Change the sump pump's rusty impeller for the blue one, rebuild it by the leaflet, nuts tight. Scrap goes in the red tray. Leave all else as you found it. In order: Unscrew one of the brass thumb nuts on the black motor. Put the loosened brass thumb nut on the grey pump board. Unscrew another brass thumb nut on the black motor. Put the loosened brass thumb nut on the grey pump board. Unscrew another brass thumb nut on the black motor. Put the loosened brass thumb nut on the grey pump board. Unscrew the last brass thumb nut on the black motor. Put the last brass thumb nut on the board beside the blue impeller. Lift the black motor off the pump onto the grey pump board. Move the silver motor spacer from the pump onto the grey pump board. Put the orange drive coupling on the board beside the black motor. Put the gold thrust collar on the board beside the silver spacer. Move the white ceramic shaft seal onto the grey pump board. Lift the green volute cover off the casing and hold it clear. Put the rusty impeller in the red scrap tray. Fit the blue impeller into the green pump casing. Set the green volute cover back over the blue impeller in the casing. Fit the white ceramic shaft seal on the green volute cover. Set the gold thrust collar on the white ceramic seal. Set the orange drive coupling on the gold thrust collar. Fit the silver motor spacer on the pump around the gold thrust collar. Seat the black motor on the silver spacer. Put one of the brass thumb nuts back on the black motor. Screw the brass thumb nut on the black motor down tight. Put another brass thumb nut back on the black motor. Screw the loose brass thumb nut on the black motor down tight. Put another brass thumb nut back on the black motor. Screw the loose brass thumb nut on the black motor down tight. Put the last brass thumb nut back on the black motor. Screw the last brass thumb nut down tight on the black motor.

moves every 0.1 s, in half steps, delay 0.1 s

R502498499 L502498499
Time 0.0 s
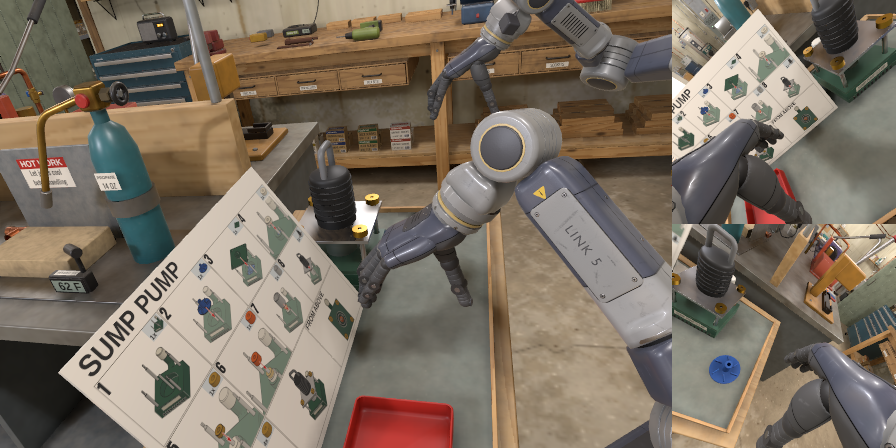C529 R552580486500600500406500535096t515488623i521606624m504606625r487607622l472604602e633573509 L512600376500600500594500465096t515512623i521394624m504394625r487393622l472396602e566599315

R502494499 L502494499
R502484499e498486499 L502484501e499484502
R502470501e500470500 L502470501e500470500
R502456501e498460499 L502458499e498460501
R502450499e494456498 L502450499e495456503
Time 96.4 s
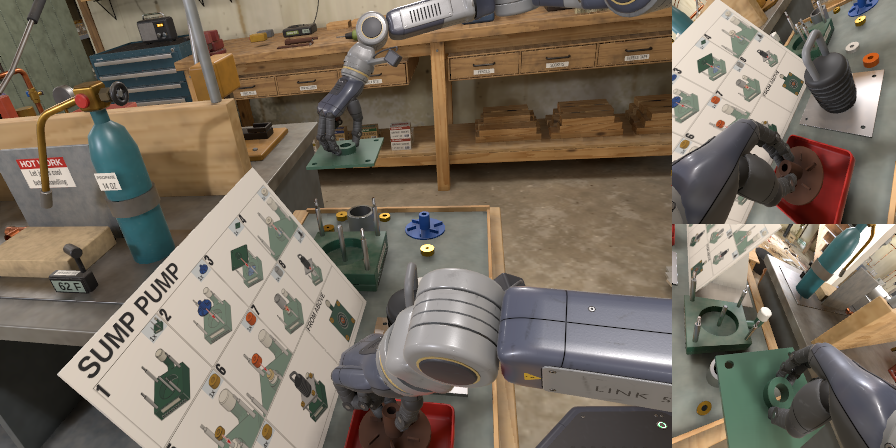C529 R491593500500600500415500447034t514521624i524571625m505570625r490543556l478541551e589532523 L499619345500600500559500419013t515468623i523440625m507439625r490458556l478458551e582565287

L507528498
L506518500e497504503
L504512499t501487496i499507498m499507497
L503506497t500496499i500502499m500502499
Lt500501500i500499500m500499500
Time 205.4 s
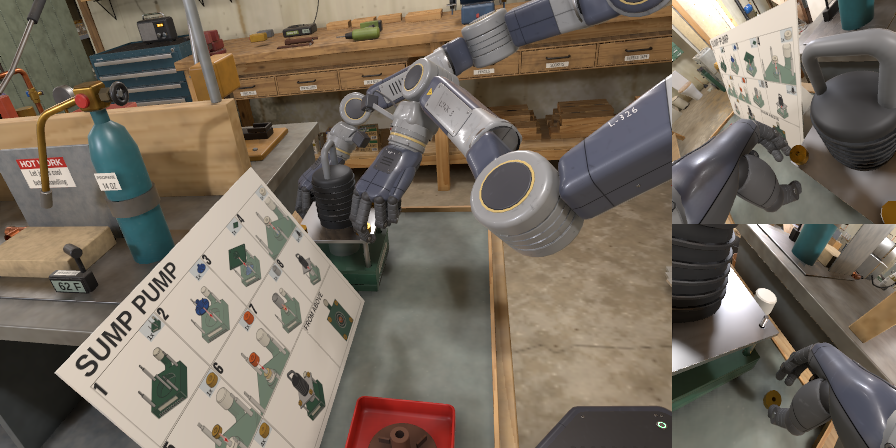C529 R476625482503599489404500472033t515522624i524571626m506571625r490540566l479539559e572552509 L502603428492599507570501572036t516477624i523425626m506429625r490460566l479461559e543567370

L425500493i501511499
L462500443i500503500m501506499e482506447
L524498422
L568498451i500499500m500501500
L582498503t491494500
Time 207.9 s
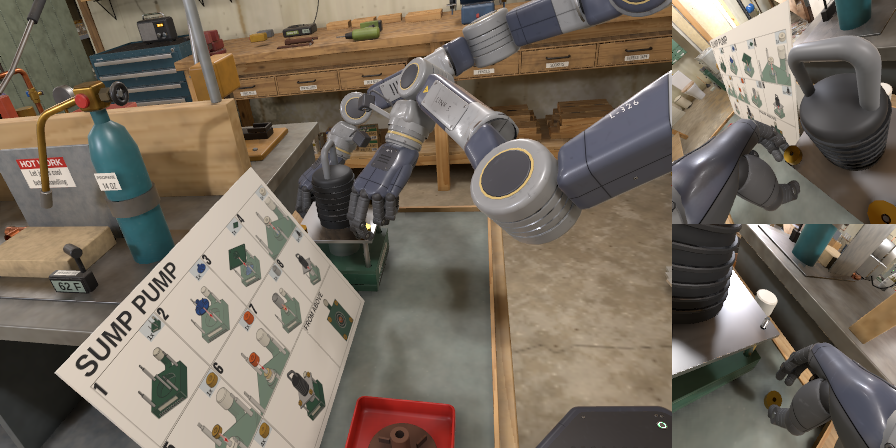C529 R475625482503599489404500472033t515522624i524571626m506571625r490540566l479539559e571552508 L497604432492600506569501572039t514477624i524424626m505422626r490460566l479461559e543563376

L462500443i500503500m501506499
L525498420m500502500e493534421
L568498451
L582500504t491494500
L544498552t492491499i500499500
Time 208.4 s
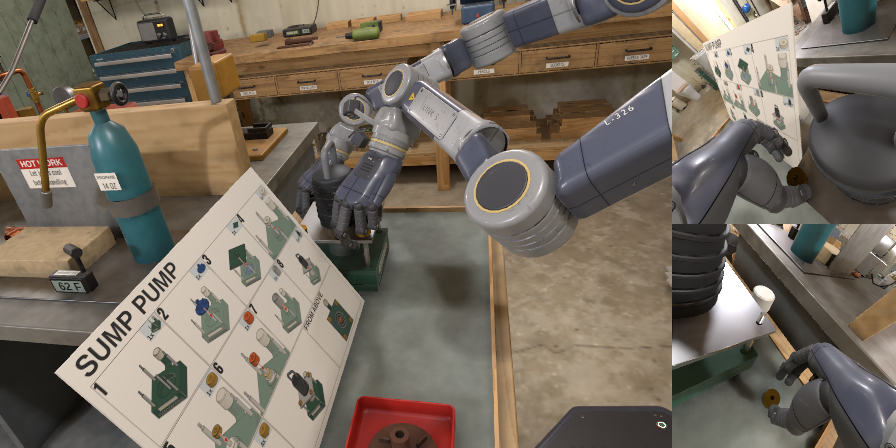C529 R475626483503599488404500472033t515522624i524571626m506571625r490540566l479539559e572552509 L497604424493599507570500571040t521485625i524429626m506429625r490460566l479461559e542568365

L479500575t497498500
L434500550t498500500
L426500496i501510499
L461500445t501500500e482506447
L523498419i500501500
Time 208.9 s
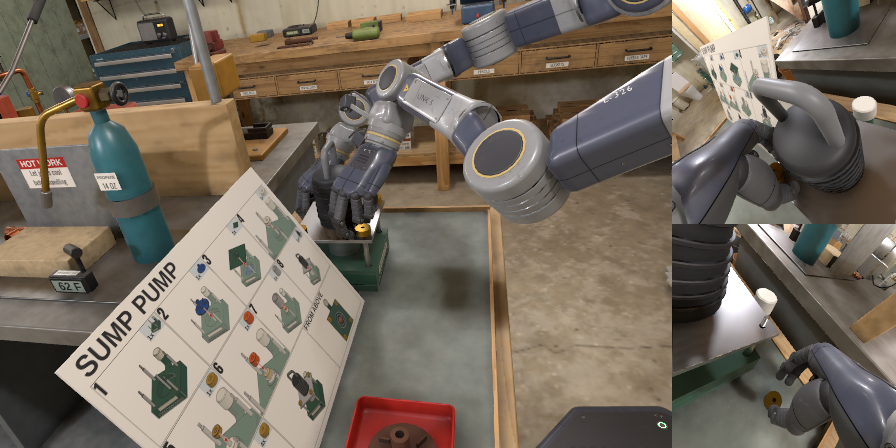C529 R475626483504599488404500472033t515522624i524571626m506571625r490540566l479539559e572552509 L490604431493600507570500571034t514478625i524429625m506429625r490460566l479461559e541563371

L569498449
L582498504t491495499
L544498552t491491498
L479500575t497498500
L434500550
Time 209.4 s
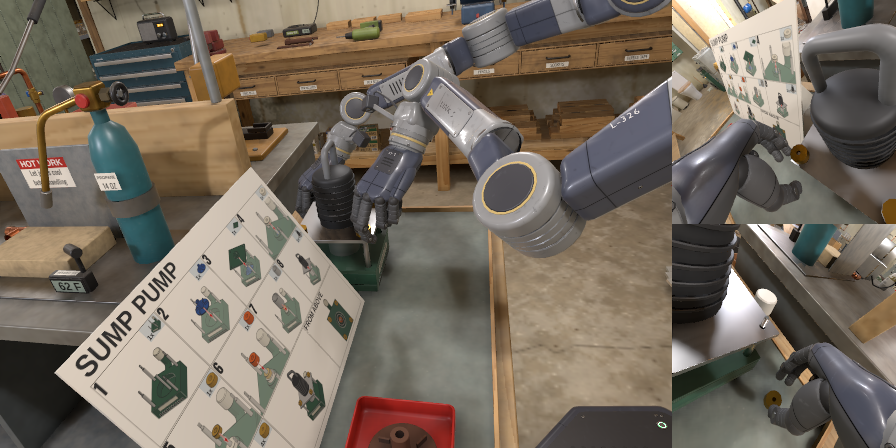C529 R476625482503599489404500472033t515522624i524571626m506571625r490540566l479539559e571552509 L502604429492600506569501572036t515477624i523422626m506429625r490460566l479461559e543565374

L426500496i501510499
L461500445t501500500e482506447
L523498419i499500500e492534419
L569498449i499499500
L582498504t491495499i500499500
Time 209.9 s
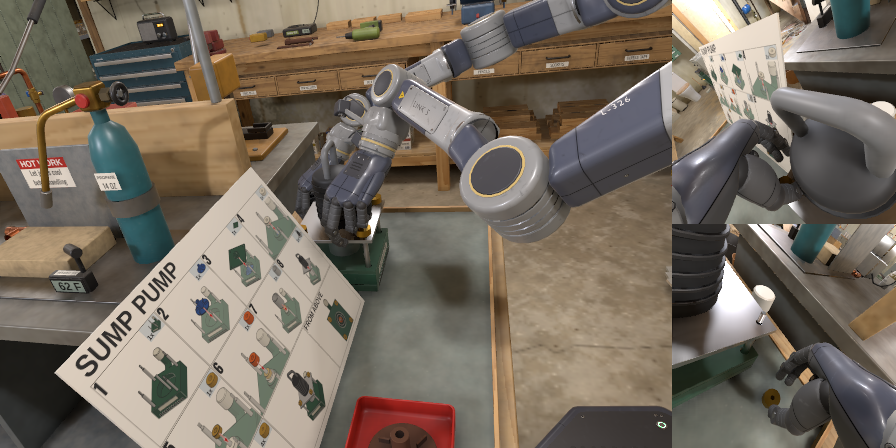C529 R475626483504599488404500472033t515522624i524571626m506571625r490540566l479539559e572552509 L492604426492599508571500571039t527483625i524430625m506429625r490460566l479461559e541566367

L544498552t491492499
L479500575t497498500
L434500550
L426500496t501500500i501510499
L444500463e482492470
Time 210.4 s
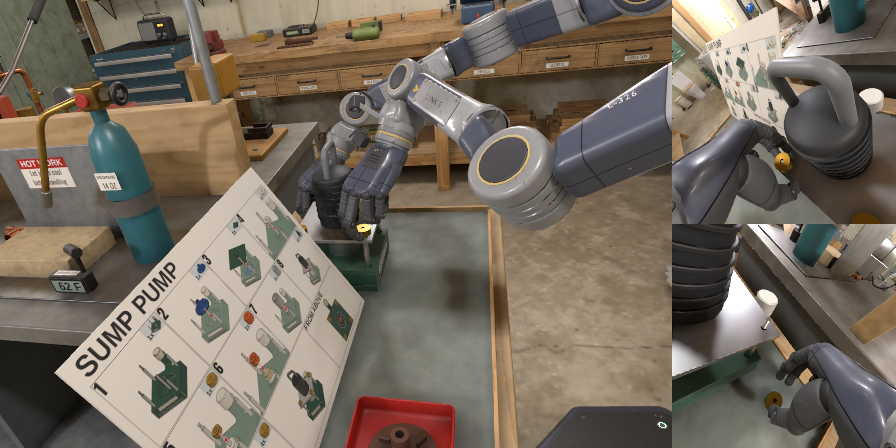C529 R475625482503599489404500472033t515522624i524571626m506571625r490540566l479539559e571552508 L495604433493600507570500572037t514477625i524426626m505424626r490460566l479461559e543563376

L474498468i500501500
hold
Li500499500
hold
L518498482
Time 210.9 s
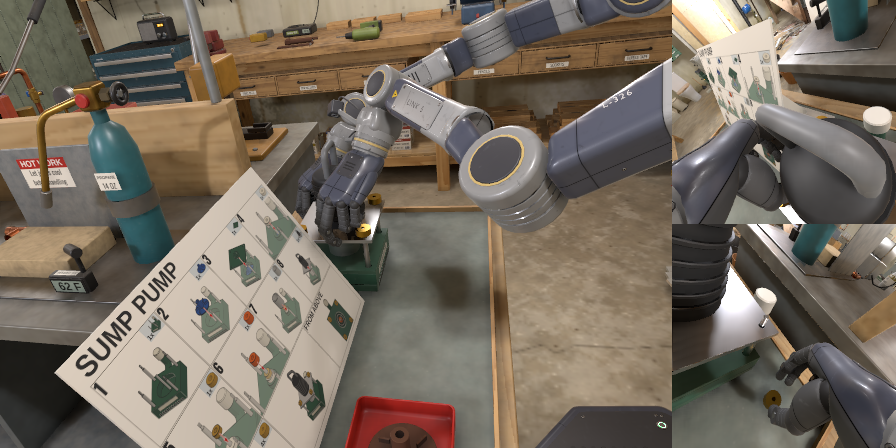C529 R475626482503599489404500472033t515522624i524571626m506571625r490540566l479539559e572552509 L488604429493599507570500571033t515477624i524429625m506429625r490460566l479461559e540563372

L550498450
L574500459t497500500
L586500506t487501500
L562502547
L491502568t482501500e503460571
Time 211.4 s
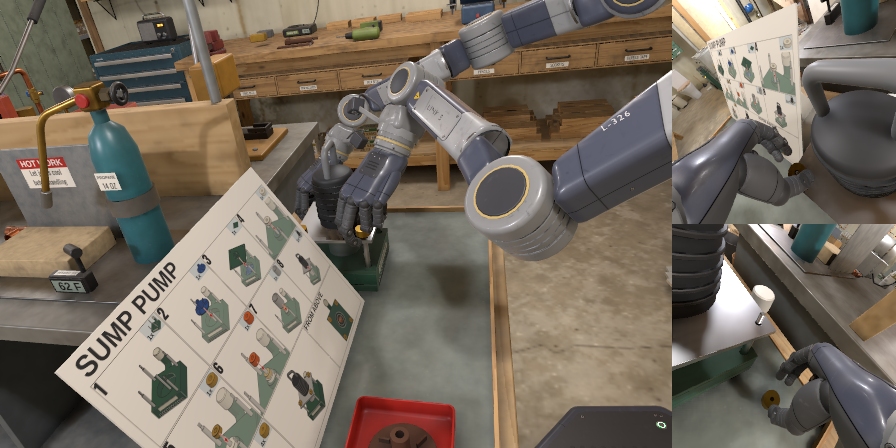C529 R475626483504599488404500472033t515522624i524571626m506571625r490540566l479539559e572552509 L499604426492599508570500572033t528477624i524429625m506429625r490460566l479461559e543569367

L449500556t494500500i500505500e494450559
L446500520t499499500i501512499m501500500
L472500490502496501500m502507498
L509498467502478501500i500501500m501503499
L530496469501476502500t501496500i500505500m500505500
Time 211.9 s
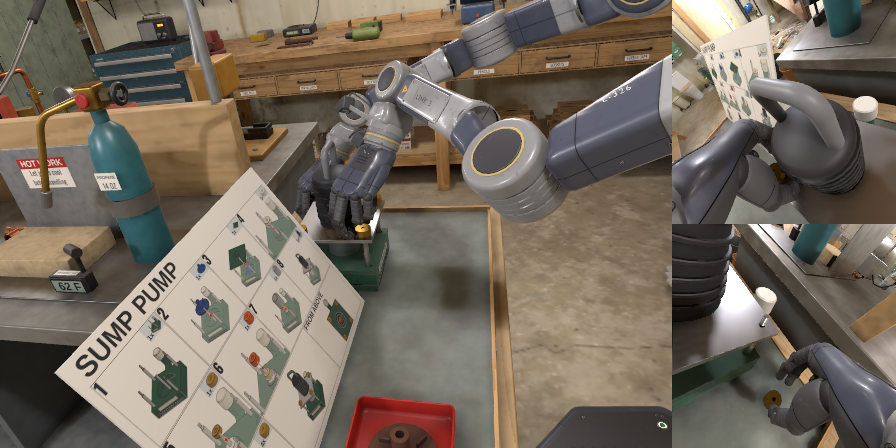C529 R475626483504599488404500472033t515522624i524571626m506571625r490540566l479539559e572552509 L493605432492600506567500575033t515477624i524430625m506429625r490460566l479461559e542563375

L522496481499488502500
Lt500496500i500505500m500505500
L501500498t500496500i499500500m500505500
L500500500501500498500t500496500m500505500
Lt500496500m500502500
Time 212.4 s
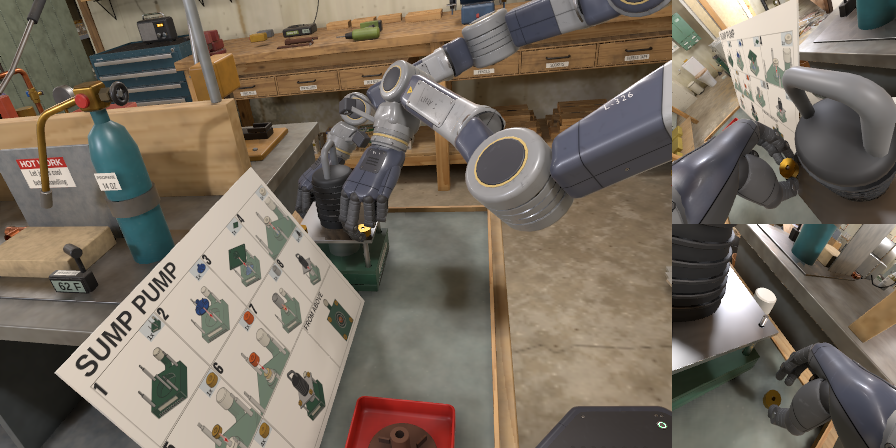C529 R475626482503599489404500472033t515522624i524571626m506571625r490540566l479539559e572552509 L496604429491599506560501580023t515472624i524434626m506435625r490460566l479461559e543564375

Lt501495498i500504499m500503498r500500499
Lt502484495i499510497m500508496r500500497l500499498
L503500497500508500500t503475491i498514496m499513494l501500497
L503498497500524500500t502477492i498512497m499512495r500500497l501499497
L501498496500534500500t502483495i499509498m500509497r500500497l501499498
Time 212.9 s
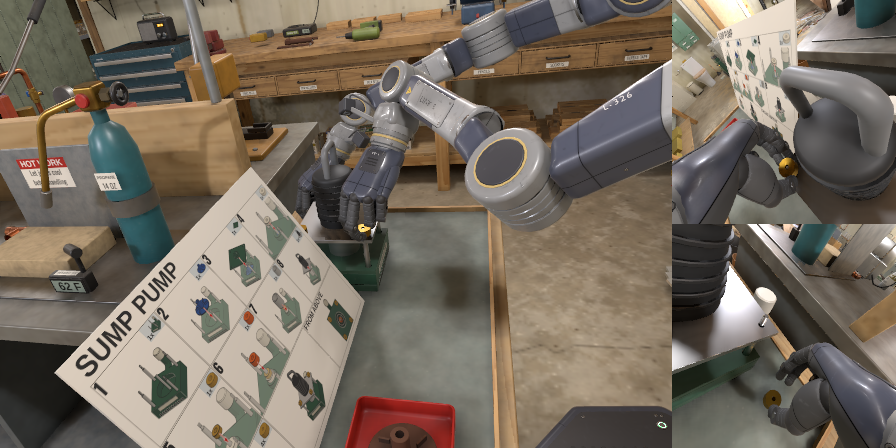C529 R475626482503599489404500472033t515522624i524571626m506571625r490540566l479539559e572552509 L496604429492599506562500579019t515470624i524436625m506437625r490460564l479461557e543565374

L501498496502538501500r500500497l501499498
L501498498502538501500t499481494i499510497r500500497l500500498
L500498500499538502500t498478492i498511496m500509496l500500498e492504462
L500498500499538502500t497475491i498513496m500509496r500499497l500500498
L500498500500538500500t496474490m500509496l500499498
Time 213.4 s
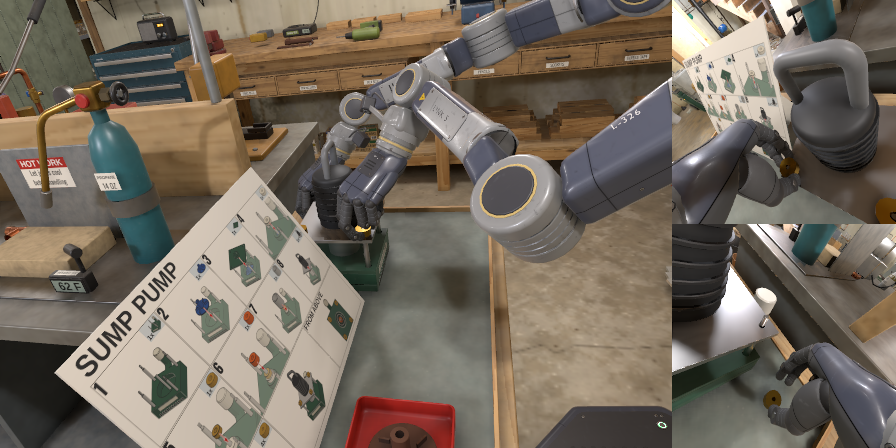C529 R475626482503599489404500472033t515522624i524571626m506571625r490540566l479539559e572552509 L497604429494599508586501550018t520470624i523436625m506439624r490460559l479460554e541568362

L502498501500530500500i499514495r500499498l500499498
L501498502502516501500t493475490r500499498
hold
hold
R506512500t500501500i500499500e497504495 L501496502t495481494i499511497m500506498r500499499
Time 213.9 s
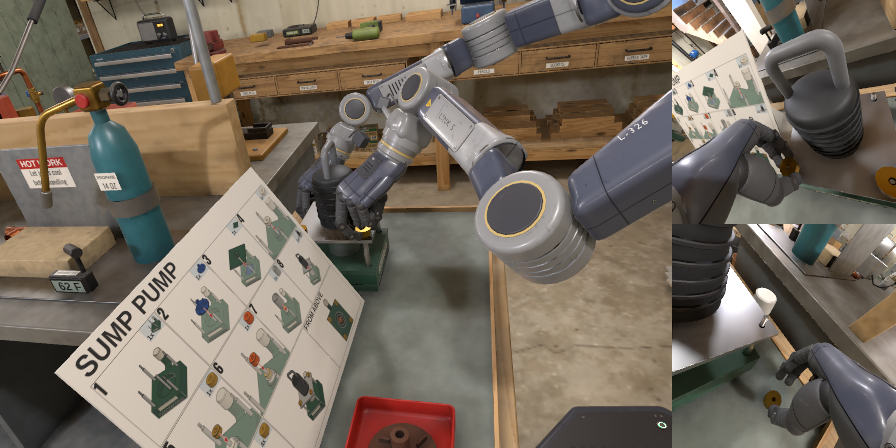C529 R475626482503599489404500472033t515522624i524571626m506571625r490540566l479539559e572552509 L497604428496599509594500535017t521469624i524435625m506439624r490458556l478459551e541569358

R508526500m500499500e498510493 Lt497494498i500504499m500502499r500499500
R508528500 Lt500501500i500499500m500499500r500500501
R504520499t500504500i500495500m500496500 L501498502t500502500i500498500m500498500
R502510499t500505500i500494500m500496500 Lt499503500i500497500m500497500r500501500
R502504499t500505500i500494500m500495500 L502494501t499500500i499500500m501500500
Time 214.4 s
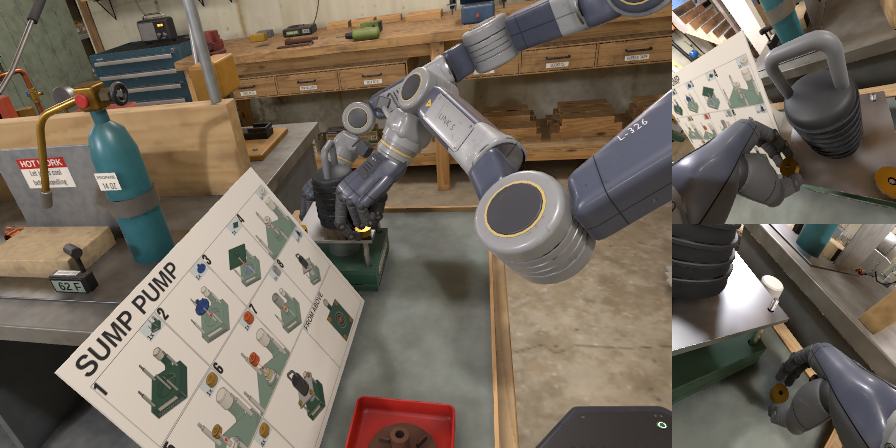C529 R476631482503599489404500472030t515524624i524569626m506570625r490540566l479539559e572554508 L497604429496599510594500535021t522471624i524433625m505438624r490458557l478459551e541569358

Rt500505500i500494500m500495500 L503474497500504500500t499505500i500496500m501495500r500501501l500500501
Rt500499500i500498500m500495500 L507452490498510499500t497513500i500487500m501484500r500502503l500500503
Rt500503499i500497499m500499500 L514446471498520499500t496521500i500479500m500475500r500501506l500501503
Rt501509497i499496498m500498498r500500499l500500499 L521454454498528499500t496518500m500481500r500500504l501502505e492494442
Rt501515496i499494498m500496498r500500497l501500497 L525468443496532501500t497511500m500491500r500500503l500501503
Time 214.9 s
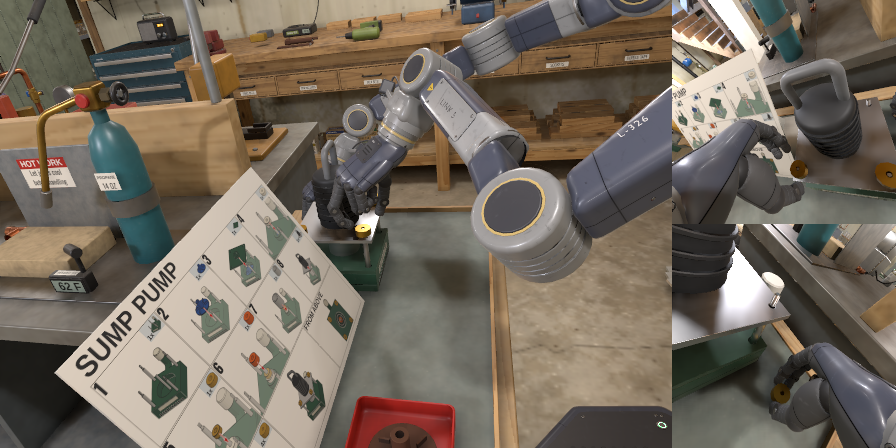C529 R476632483503599488404500472021t515527624i524562626m506564625r490540566l479539559e572555507 L499595425497600509597501523058t518488624i524415626m506415625r490460561l478459554e539568350

R501498496t501515496i499493498m500495498 L528476437496534501500t498504500r500500502l500500503
Ri499492498m500494498r500500497l501500497 L531482436496534499500r500500502l500500502
R502496499r500500497 L531484436496534499500t499500500r500500502
R502494499l500500498 L530484438496532501500r500500502e523506426
R502488499r500500497l500500498 L530482438496532501500l501500501
